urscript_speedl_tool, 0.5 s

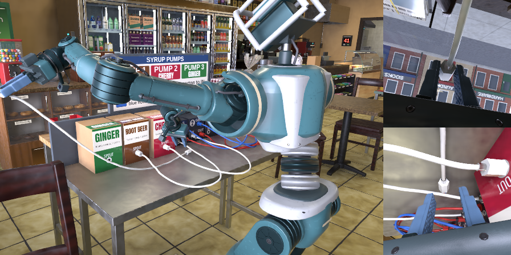R -43 452 1333, 22 82 53, -92 0 40, 35. L -476 127 770, -65 49 -59, 68 2 -73, 21. Base. Camera 1326, 0 27 96, 100 -2 0

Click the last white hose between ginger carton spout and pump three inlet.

speedl(in_tool([-0.003, 0.000, 0.001, -0.02, 0.00, -0.03]), a=5) # right
rq_move(173) # right
speedl(in_tool([-0.003, 0.000, 0.006, 0.00, 0.00, 0.00]), a=5) # left
rq_move(254) # left
set_base([0.000, 0.000, 0.000])
